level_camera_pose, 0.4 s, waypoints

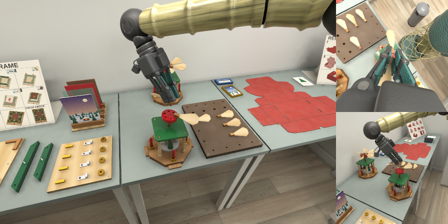R 8 314 442, 44 83 -34, -60 -1 -80, 11. Camera 574, 0 66 75, 100 0 0
R502579360544583466440499420011

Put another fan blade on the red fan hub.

R496582358553583483470500405008
